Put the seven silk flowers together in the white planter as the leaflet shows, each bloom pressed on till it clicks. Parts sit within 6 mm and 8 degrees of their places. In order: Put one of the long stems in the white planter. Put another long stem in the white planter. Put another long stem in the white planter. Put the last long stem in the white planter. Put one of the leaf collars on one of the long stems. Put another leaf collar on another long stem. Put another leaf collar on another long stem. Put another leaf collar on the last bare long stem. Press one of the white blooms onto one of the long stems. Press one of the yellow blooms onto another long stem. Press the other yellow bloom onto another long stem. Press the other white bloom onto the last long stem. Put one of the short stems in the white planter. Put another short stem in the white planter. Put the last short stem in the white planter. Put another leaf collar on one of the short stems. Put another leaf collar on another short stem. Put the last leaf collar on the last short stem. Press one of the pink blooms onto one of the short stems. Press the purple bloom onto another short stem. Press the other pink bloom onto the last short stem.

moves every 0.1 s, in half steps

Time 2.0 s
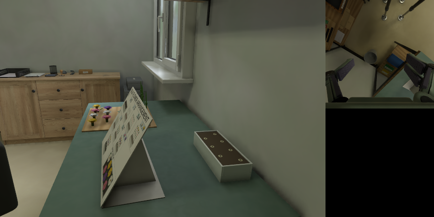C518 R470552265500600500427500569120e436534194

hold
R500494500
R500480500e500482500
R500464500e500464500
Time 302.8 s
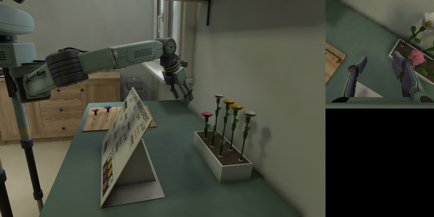C518 R523567478535588532569499428066e431527402

R418492577501506503500e493482502
R419494576499506502500e502496505
R421496576500506500500e513506511
R420496578502506501500e516504514
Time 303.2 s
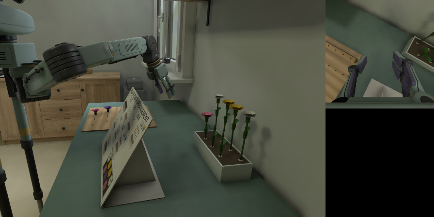C518 R505565494536588530565499424066e431524403

R421498576501506503500e517494523
R418502577499508502500e527502531
R419504576500508500500e529498538
R421508574502508501500e534502543
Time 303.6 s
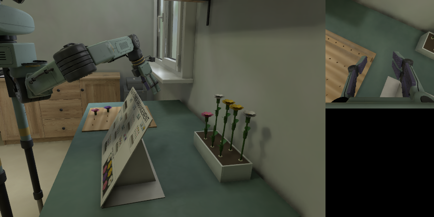C518 R485565513538588528560499420066e436524410

R419514576501508503500e540504556
R421522574499508502500e540500562
R423526575500508500500e545510573
R422532572500508500500e543510578
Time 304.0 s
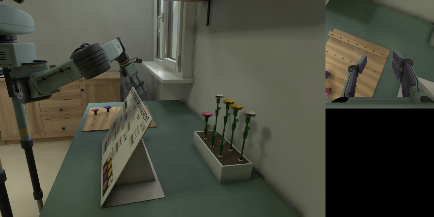C518 R467569529540588526555500416066e445524423

R424538571500506500500
R424542571500506500500e530492591
R424544571502506501500e535522599
R425546569501506503500e532528604
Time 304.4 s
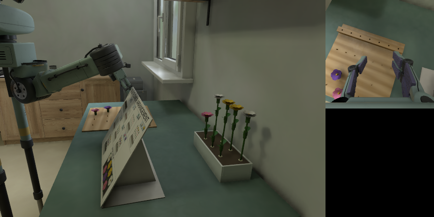C518 R451578544541588524550500414066e452525443

R424546571499506502500e521516611
R425544569500504500500e508502611
R426544567e498502609
R424546571502502501500e495512613
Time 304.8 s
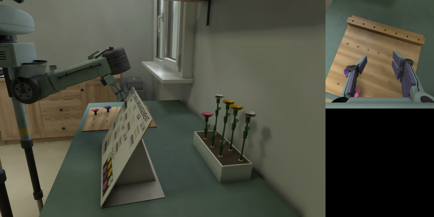C518 R434588559542588522547500412066e454527468

R427546570e487516612
R428544568e480516607
R432538561500500500500e477518598
R441534554
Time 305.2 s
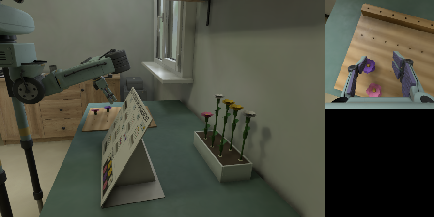C518 R420597572542588522546500411066e450531491

R460524537
R478514522
R488506511
hold
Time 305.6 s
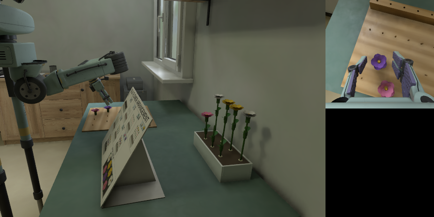C518 R412601579542588521546499411066e447533500

R499500502
hold
hold
hold
R500510500
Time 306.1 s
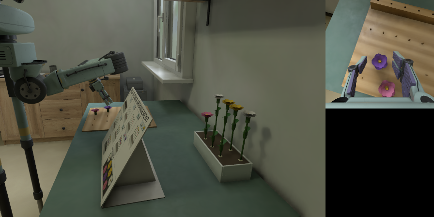C518 R412602579542588522546500411066e447533500

R500522500
R497530501
R497534501
R500536500
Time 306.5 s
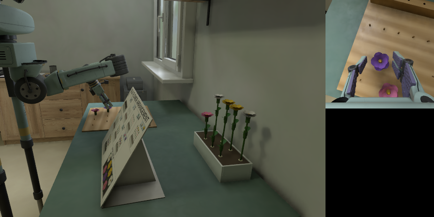C518 R412608580542588522546500411066e447536501

R500534500
R498528499
R500522500
R500512500
